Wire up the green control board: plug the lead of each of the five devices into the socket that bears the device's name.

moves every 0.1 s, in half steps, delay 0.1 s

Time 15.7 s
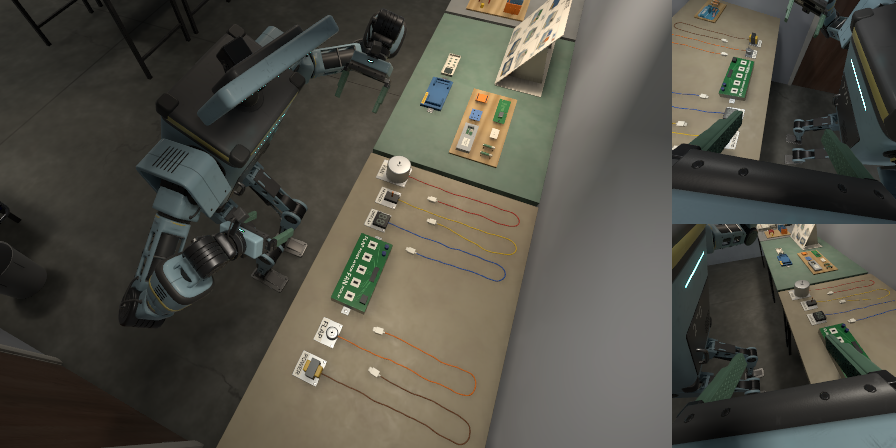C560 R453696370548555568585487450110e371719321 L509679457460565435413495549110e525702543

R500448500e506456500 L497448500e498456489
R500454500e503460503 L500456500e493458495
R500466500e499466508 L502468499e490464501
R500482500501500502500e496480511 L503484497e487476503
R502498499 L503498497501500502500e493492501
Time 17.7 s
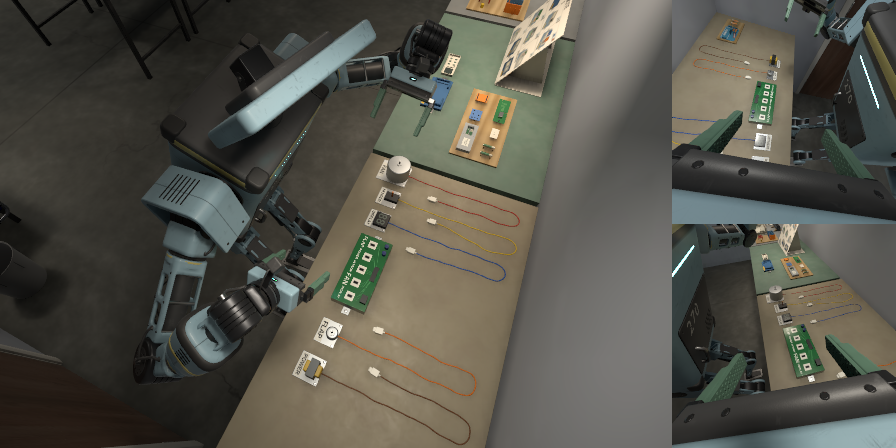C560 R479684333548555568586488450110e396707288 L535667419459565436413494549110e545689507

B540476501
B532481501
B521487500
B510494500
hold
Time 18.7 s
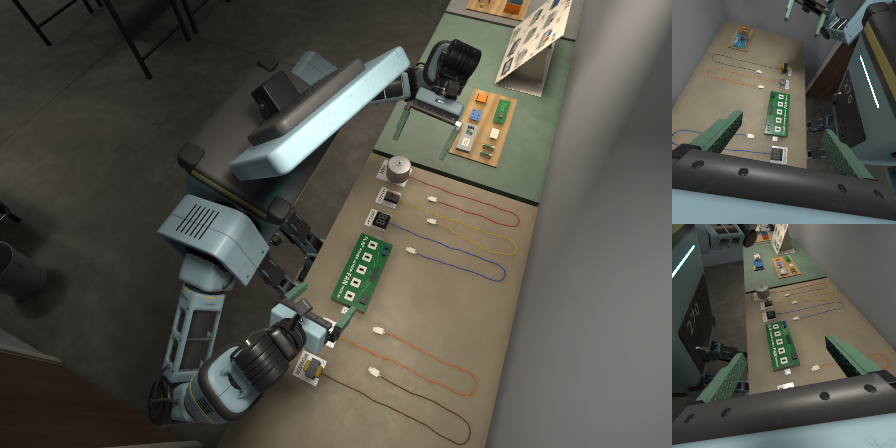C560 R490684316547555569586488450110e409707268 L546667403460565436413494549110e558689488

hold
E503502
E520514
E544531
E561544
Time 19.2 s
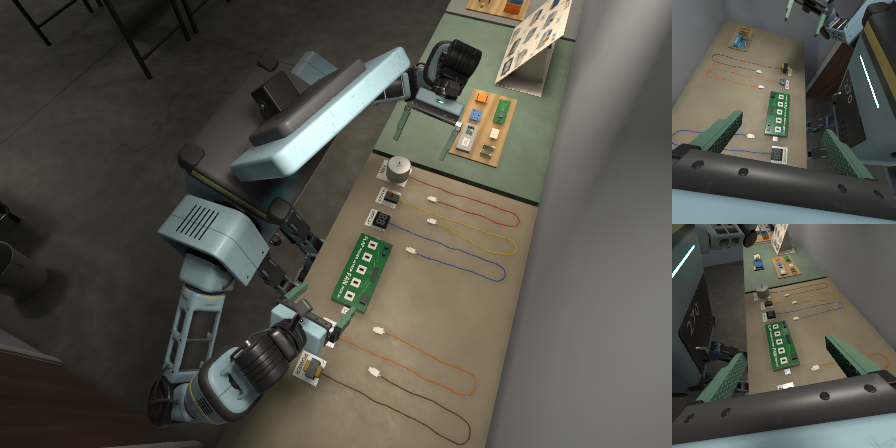C560 R490684316547555569586488450110e409707267 L546667402460565436413494549110e558689487

E558542
hold
hold
hold
hold
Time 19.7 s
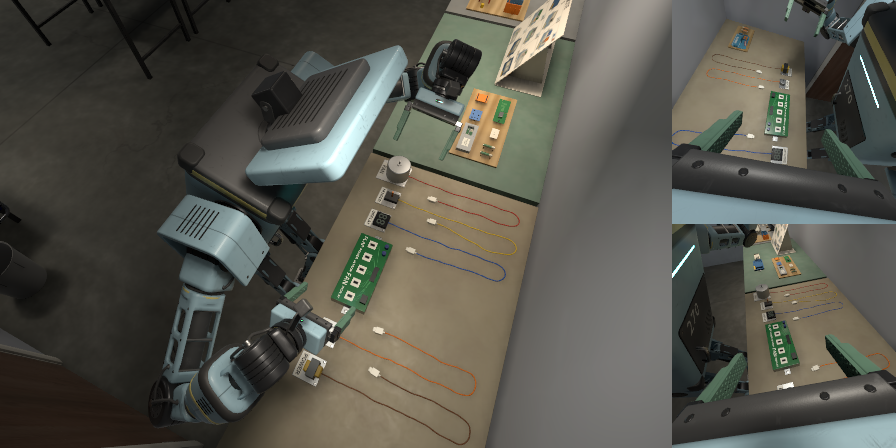C560 R490684316547555569586488450110e409707267 L546667403460565436413494549110e558689487

hold
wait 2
L503516492510492502460
L506532484520484506460
L507540481528482507460
L506544480530480508460
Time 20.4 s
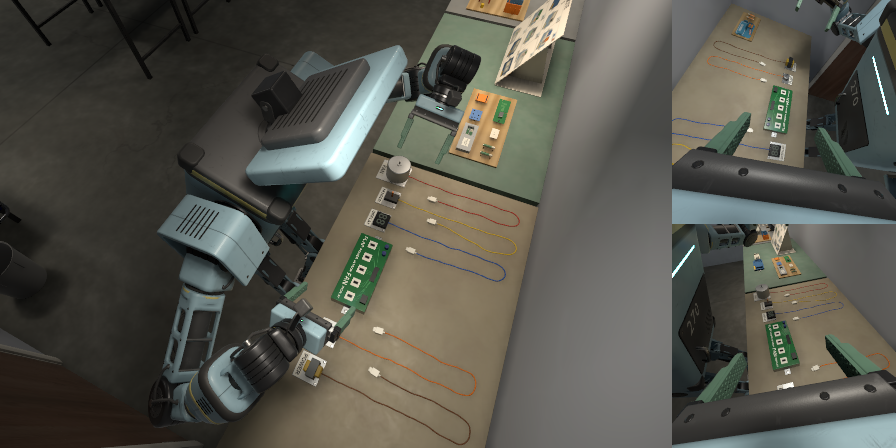C560 R490684316547555569586488450110e409707267 L547672400462570440410487541082e559689487

L508546479530478508465
L508546479530478508500
L507544481530478508500
L507544481532478507500
L508546479531478505500
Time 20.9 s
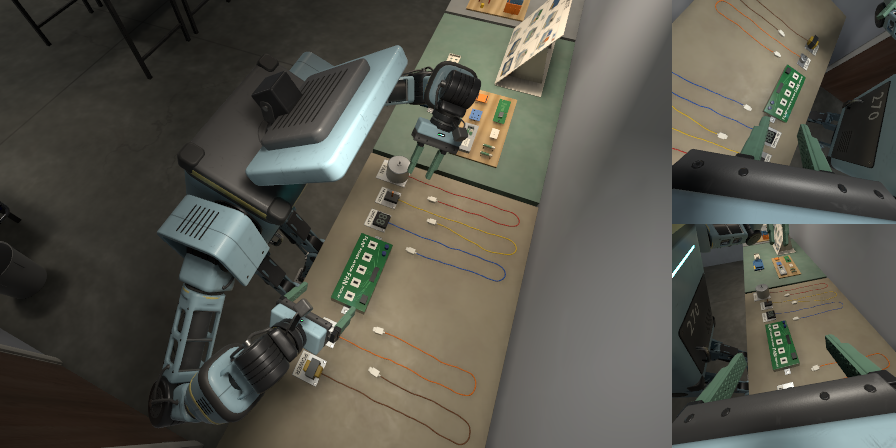C560 R490684316547555569586488450110e409707267 L548684395467583455406471516040e562687480

L508546479529478506500
L507546481530478508500e509482476
L507546481530478508500e509478476
L507546481530478508500e509488467
L505546482530480508500e509488467
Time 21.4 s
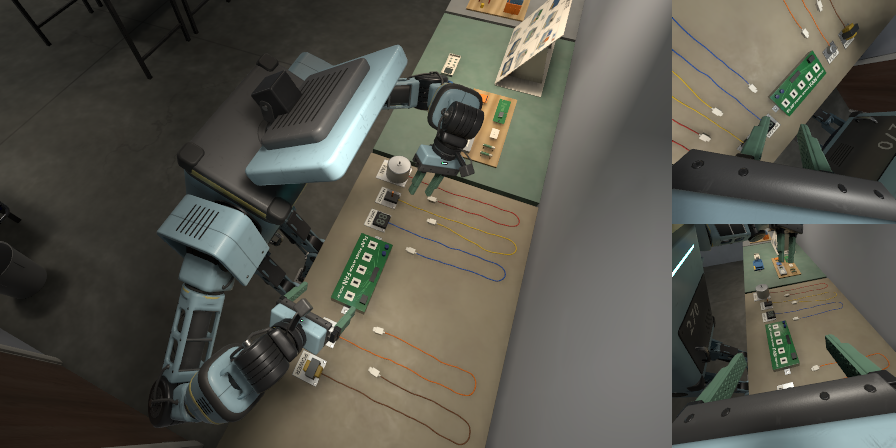C560 R490684316547555569586488450110e409707268 L550697389468591474408464486040e564683472

L507546481530480508500e508482470
L507546481529478506500e506486466
L506546484529478506500e506484464
L506546484530478508500e505486463
L506548484530478508500
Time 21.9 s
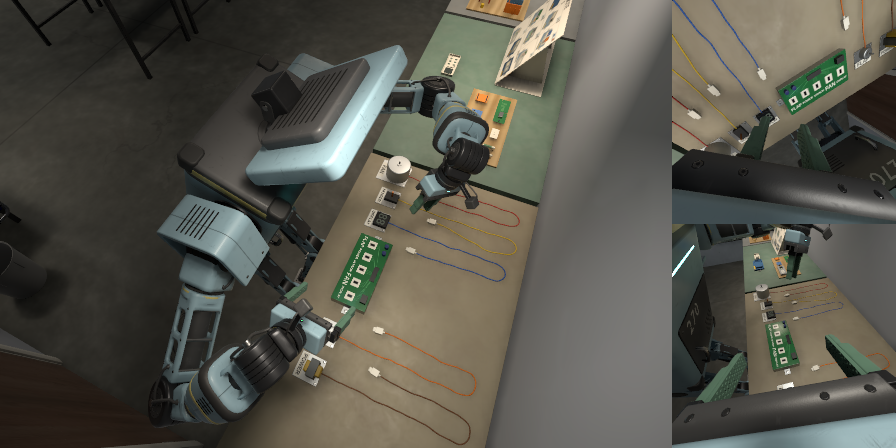C560 R490684316547555569586488450110e409707268 L552711384464593497417466455040e567679460

L506548484530478508500e503496454
L506548484530478508500e502490457
L505548487529478506500
L505548487529480506500
L503550488530480508500e495506452
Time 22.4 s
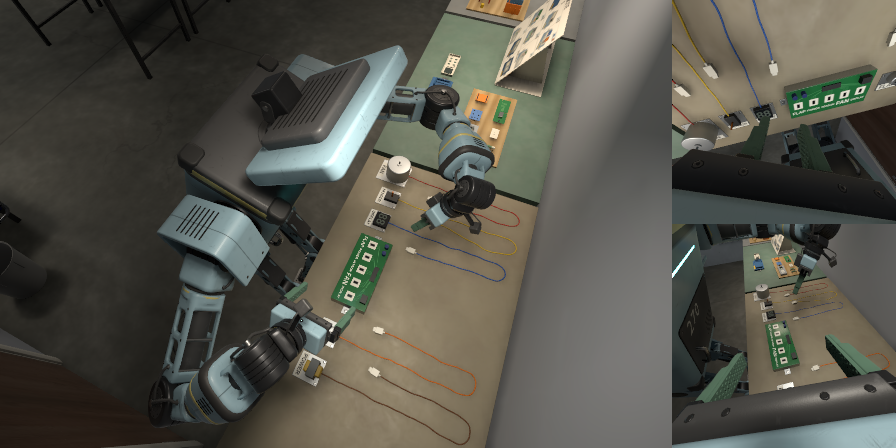C560 R490684316547555569586488450110e409707267 L553723380457589513430476433040e567679450

L504550489530478508500e495498452
L504548489529478506500
L503548492529480506500
L502544495528482507500e490516459
L501538497520484506500e492506468
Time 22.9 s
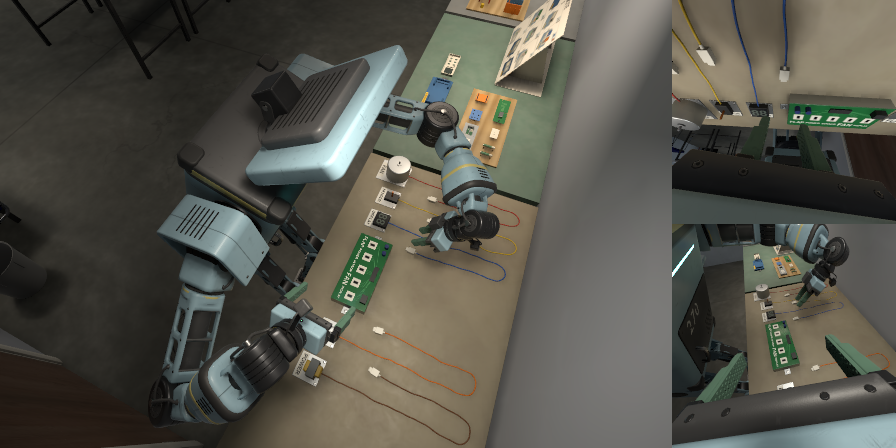C560 R490684316547555569586488450110e409707268 L554737378446580528446493416040e565682437

L501528497514488502500e494504478
L500522500e496506486
L500520500
L500514500500500500500
L500510500
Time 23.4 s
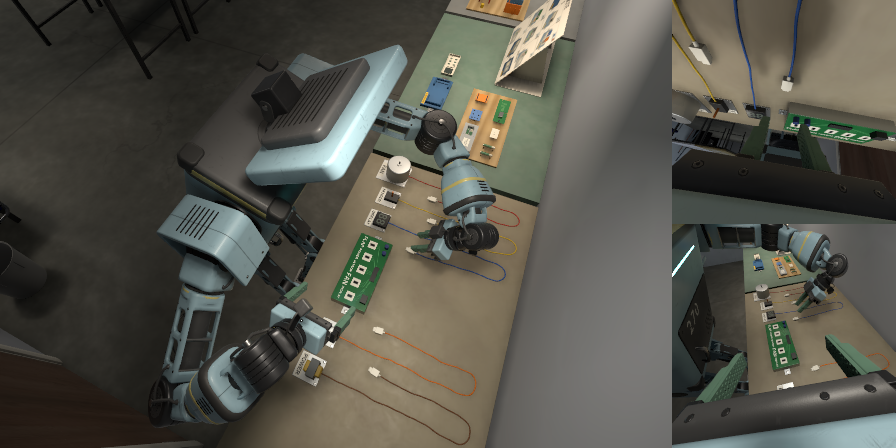C560 R490684316547555569586488450110e409707268 L554744377443576531452500412040e563684432

hold
hold
hold
L502526504500500500488
L504554505
L501566506500498500500
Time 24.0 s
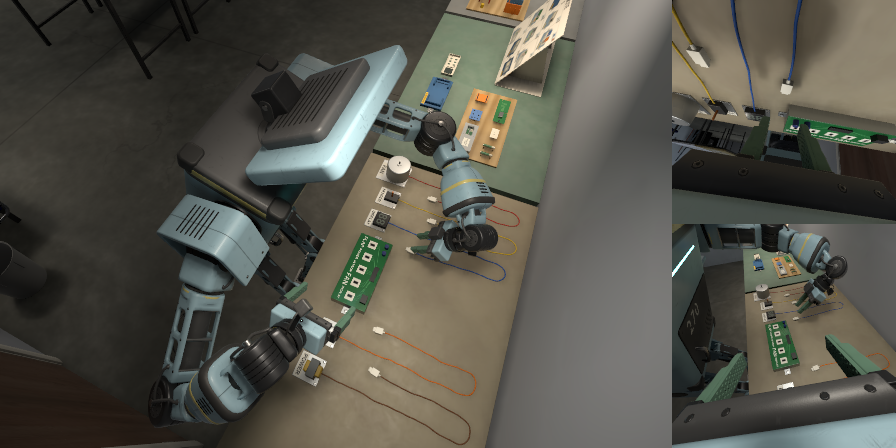C560 R490684316547555569586488450110e409707268 L554746378443576531452500412040e563685431

L498562505
L495552504
L495538504
L496524502500500500500
L498514501
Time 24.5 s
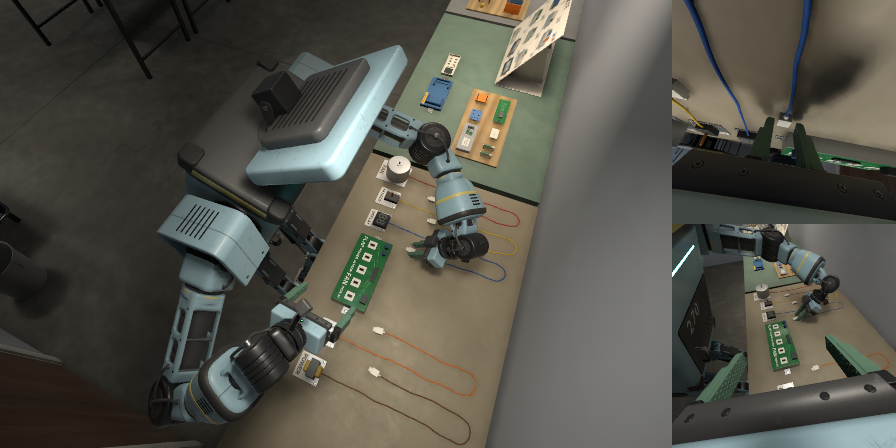C560 R490684316547555569586488450110e409707268 L554761379442576531453500412028e560694430

hold
hold
L500504500500500500472
hold
hold
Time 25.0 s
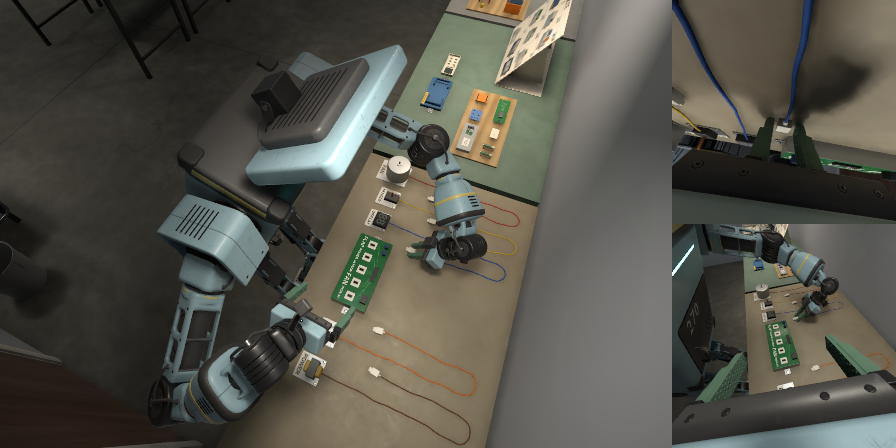C560 R490684316547555569586488450110e409707268 L554763379442575531453500412027e560694430

hold
L500502500
L500492500
L501478502497500499500
L503452505489500501500
L508436512481502502500
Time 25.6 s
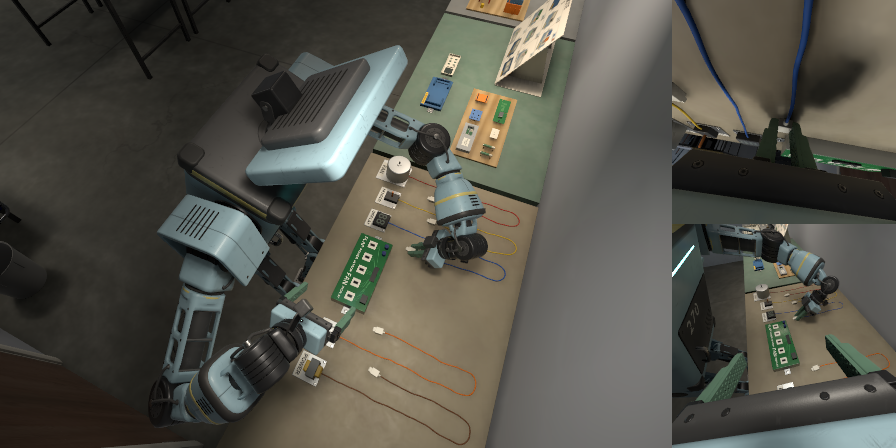C560 R490684316547555569586488450110e409707268 L554761379442576530453499412017e561693431

L516426526475504503500
L524424537472506502500
L529434544472504502500
L530448546477504502500
L526462543481504502500
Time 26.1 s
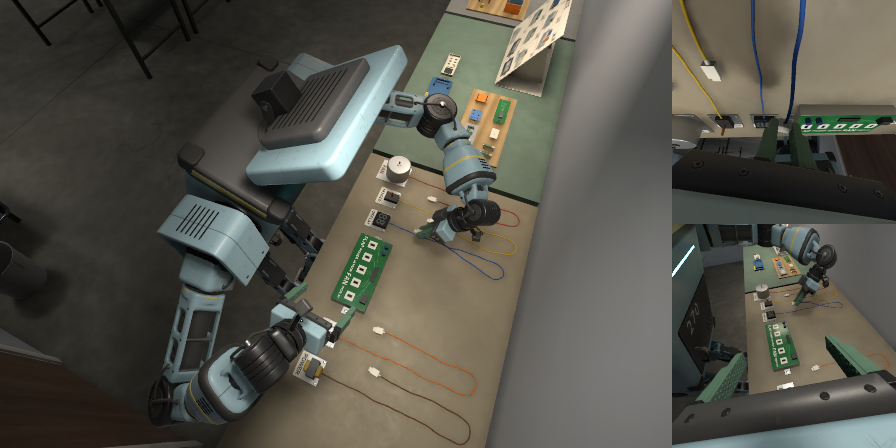C560 R490684316547555569586488450110e409707268 L559742387442580514450479416017e566684450

L520472535485504500500
L513486518491502500500
hold
L500500500
hold
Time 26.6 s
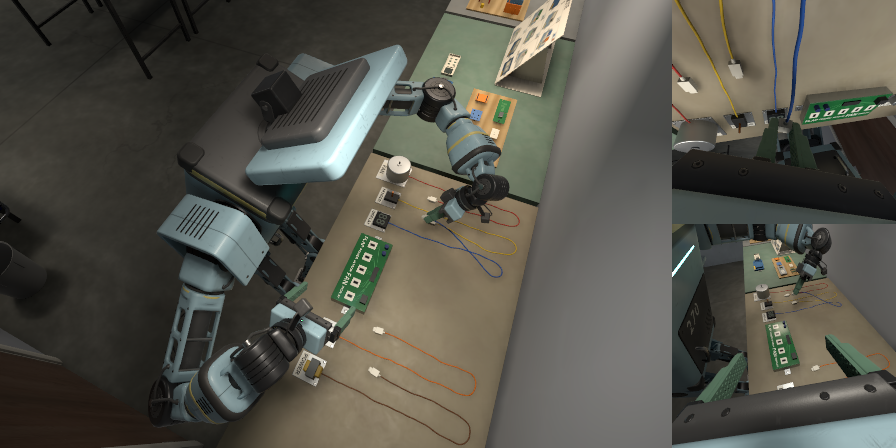C560 R490684316547555569586488450110e409707268 L564736394442581506448469420017e566682461

R502502499499502503460
R509512500496506511460
R520522500493512519460
R527530501492516526460
R529534500491518528468
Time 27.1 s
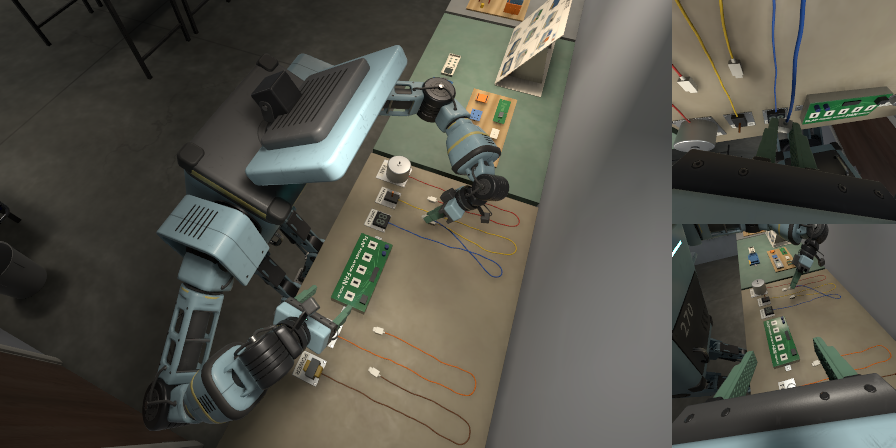C560 R492686316546561565584493447072e409701265 L563736394442581506448469420017e566681461

R528534498491520528500e526448479
R528534498491520528500e552486485 Le500494500
R529534500489518529500
R529534500489518529500
R529538500490520531500
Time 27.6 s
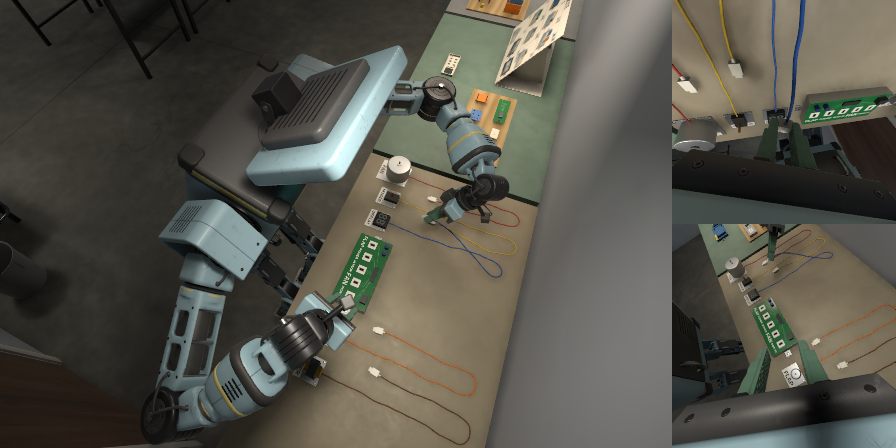C560 R500696316537577551573510433040e418691260 L564735394442581506448469420017e566681461

R527538501490520531500
R526536499489520529500
R526536499489518529500
R527538501490518531500
R527538501490520531500e560500510
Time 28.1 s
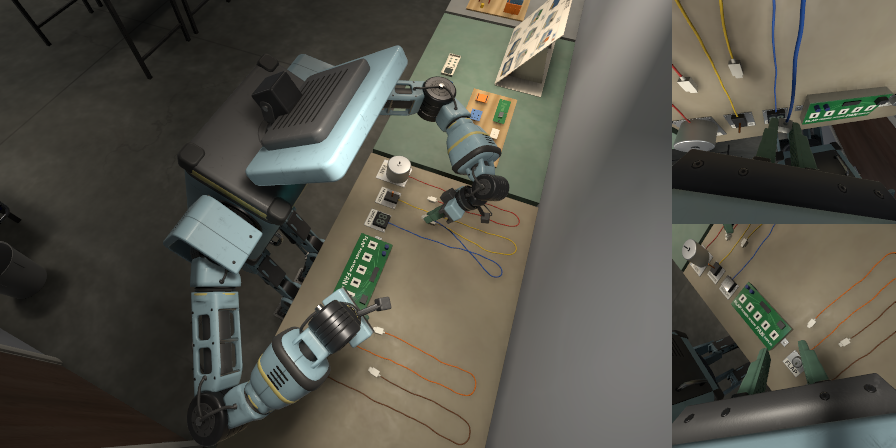C560 R508706315521590538555521419040e439696261 L564736394442581506448469420017e566681461

R524538500489520529500e549482506
R524538500489518529500e546472503
R524538500489518529500e546470505
R524538500489520529500e547472507
R523538498491520528500e548482513
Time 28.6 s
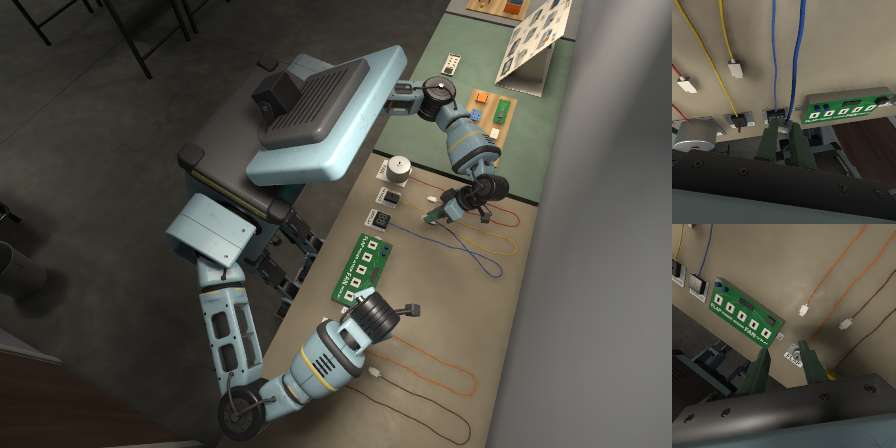C560 R515717315497596526530526408040e456690263 L564736394442581506448469420017e566681461

R522540499492518530500e547482516
R522540499489518529500e547474516
R522540499489520529500e549480519
R520540500489520529500e548486522
R518540501491518528500e549480524
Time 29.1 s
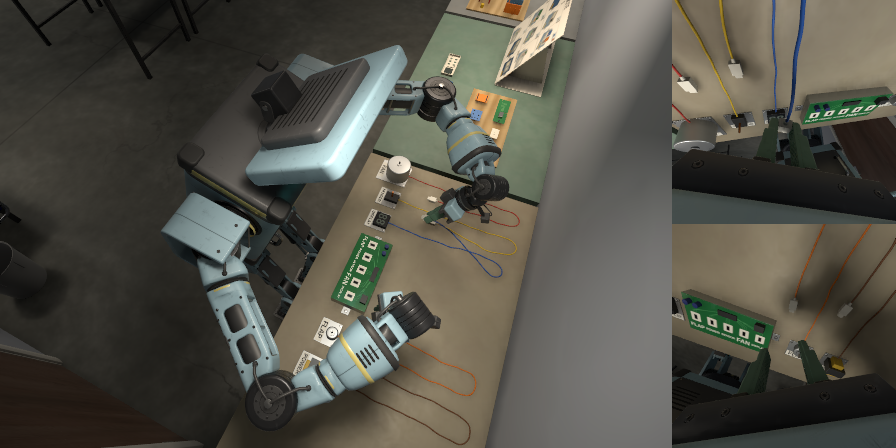C560 R521727315476595521507523403040e467686267 L563736394442581506448469420017e566681461

R518542501491518528500e548482526
R517542499489520529500e549490530
R515542500489520529500e549496535
R513544500489518529500e546506538
R509542500490518527500e542510538
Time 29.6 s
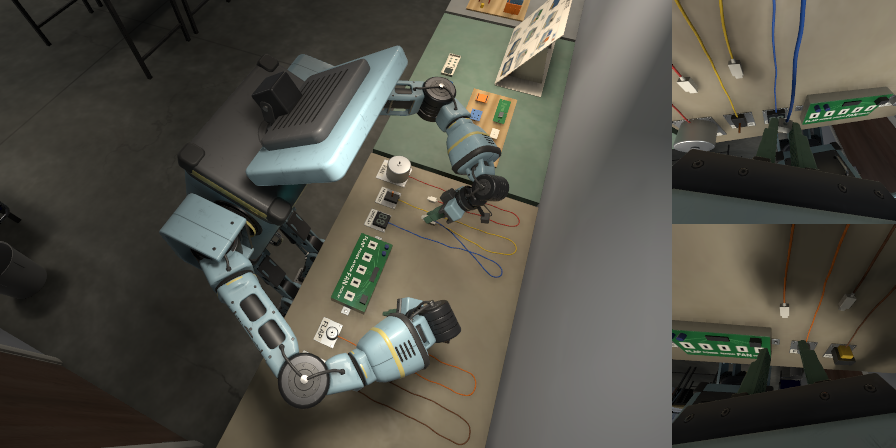C560 R525739315453586519484513402040e480683275 L564736394442581506448469420017e566681461

R504542500492516526500e539510537
R504532498492512521500e530510532
R503526501493510514500
R500522500497506508500
R500520500
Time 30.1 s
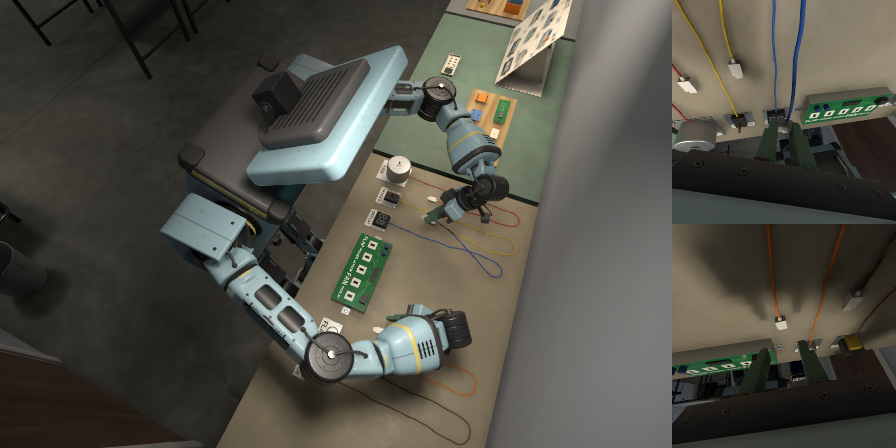C560 R527749315438575521468500405040e490687285 L564736394442581506448469420017e566681461

R500514500
R500508500
R500504500
R500502500
hold
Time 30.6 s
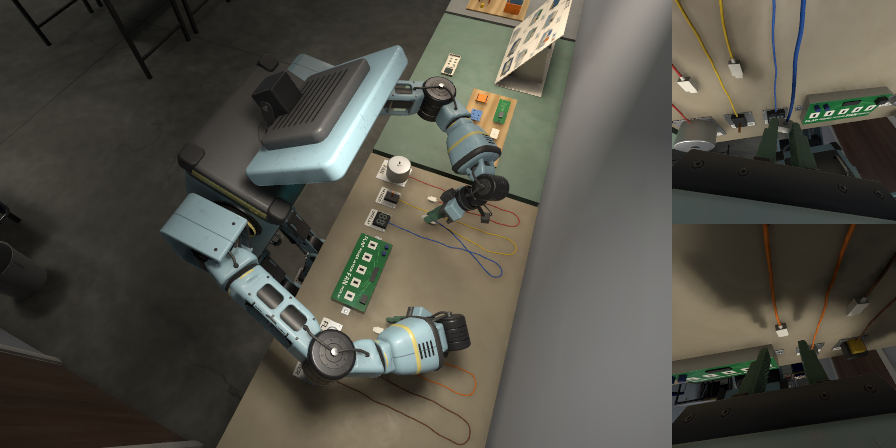C560 R527752315437575521468500405040e490688285 L564736394442581506448469420017e566681461

hold
R488520503499498498488
R478540506
R480544505500498500500
R488534503
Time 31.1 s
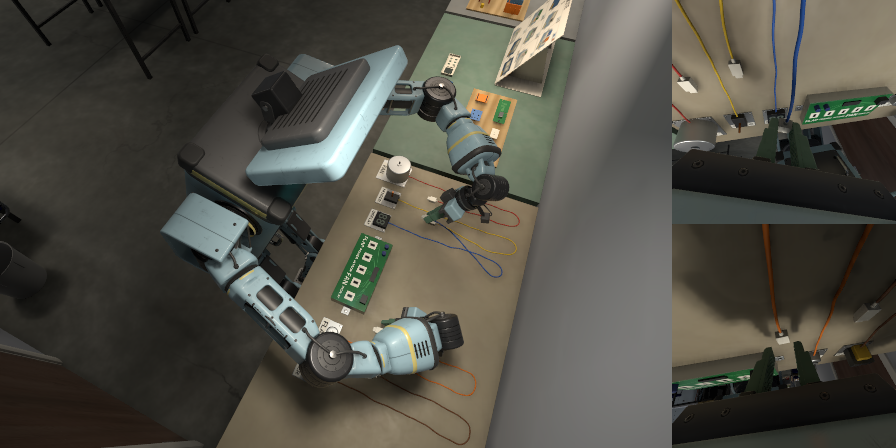C560 R524758316438576520469500405028e489690284 L563736394442581506448469420017e566681461

R495524503
R498512501
R500504500
hold
R500500500500500500472
hold
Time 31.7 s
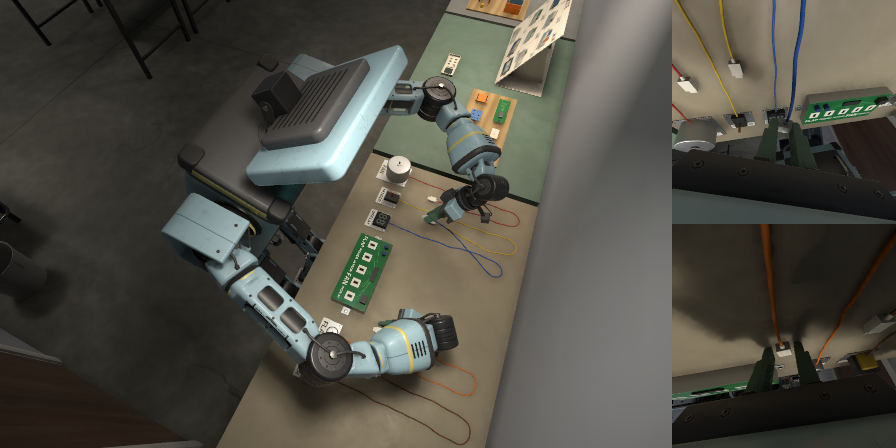C560 R523762316438576520470500405028e488693285 L564736394442581506448469420017e566681461

hold
hold
hold
R500490500
R500474500501500497500
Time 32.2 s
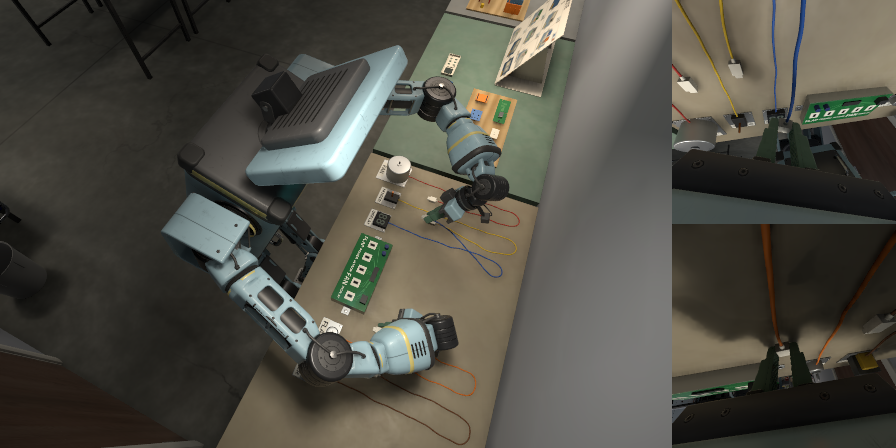C560 R523762316437575520470500405017e488693285 L564736394442581506448469420017e566681461

R496454502511498490500
R493444503517498485500
R494462501512500488500
R496488502505500496500
hold
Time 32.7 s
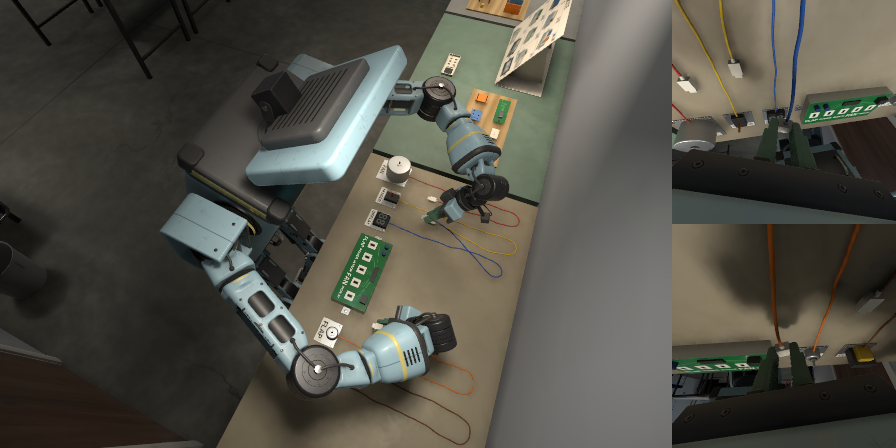C560 R522752316444579526471511405017e482688278 L563736394442581506448469420017e566681461

hold
hold
R496482502509498491500
R491462504518496481500
R488452508524496476500
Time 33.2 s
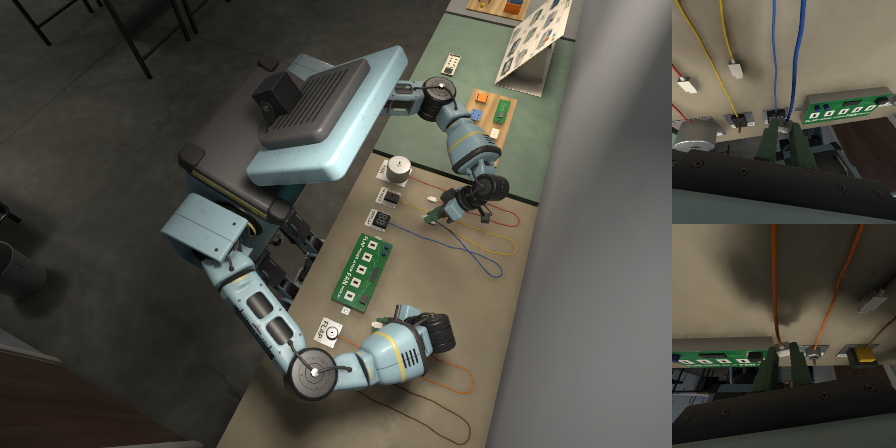C560 R521749317447580529473516405017e481687277 L564736394442581506448469420017e566681461

R484450514526494475500
R484448518525492473500
R486448522524492471500
R485450529524492471500e452486474
R485454534524490471500e457488478
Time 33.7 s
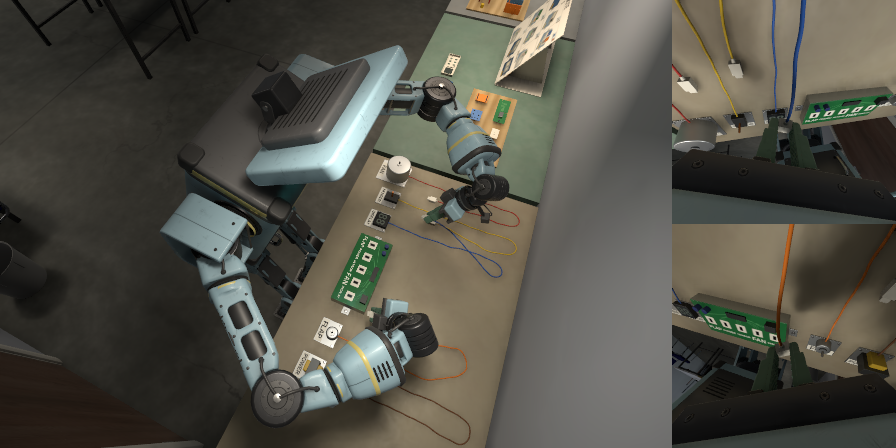C560 R517735322467583544487543410017e467684267 L564736394442581506448469420017e566681461

R486456537521490470500
R487458543520488471500
R490464549519488469500
R493470552519488469500
R496478557516486468500
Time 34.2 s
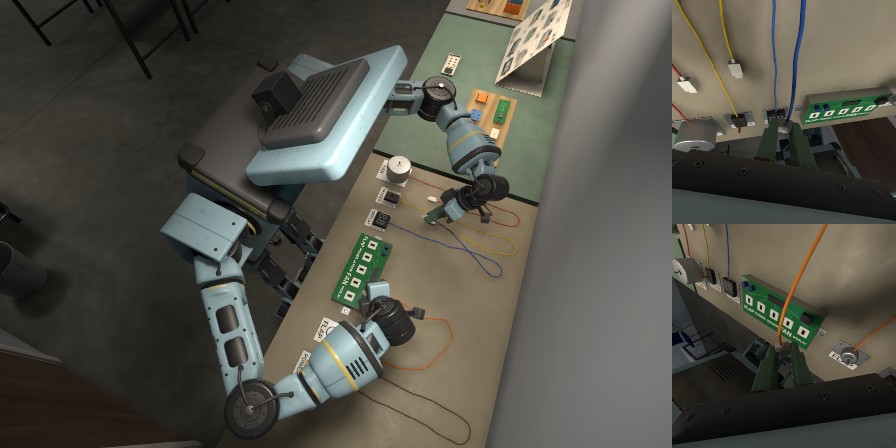C560 R514724333485581557511559420017e457682262 L564736394442581506448469420017e566681461

R497482561513484467500
R501490564512484468500
R503498563511486466500
R507504563509486467500
R508508560508484465500
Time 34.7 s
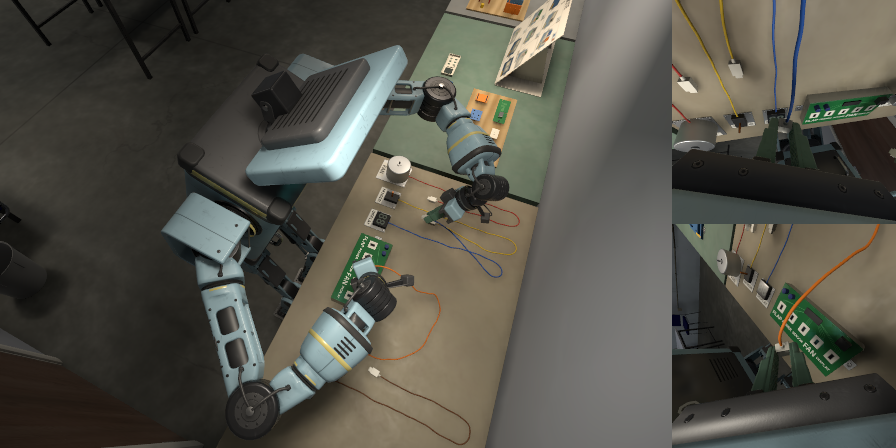C560 R514721350501576565541559431017e456685263 L564736394442581506448469420017e566681461

R510514559506482466500e521518512
R512520559504484465500e524518513
R513524556502484466500
R511528552500484467500
R511530548499484465500
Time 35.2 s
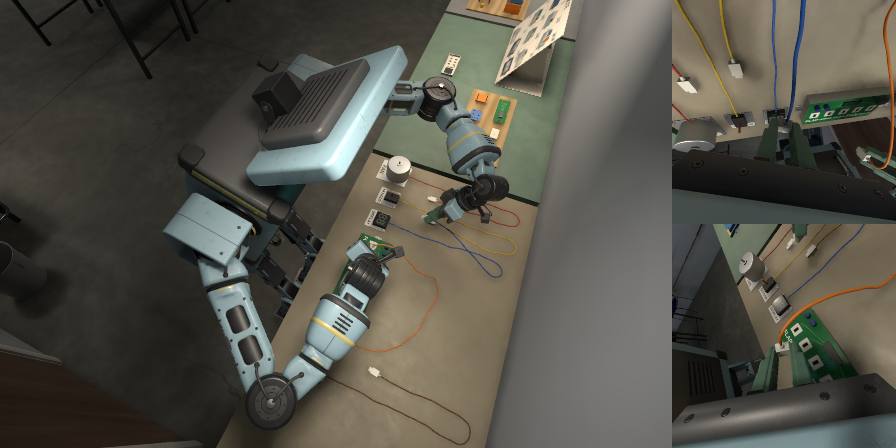C560 R517727368515571569571542443017e464693267 L564736394442581506448469420017e566681461

R512534545497484464500
R513538542495486465500
R514540540496486467500
R511540533494486468500
R509540524493488470500
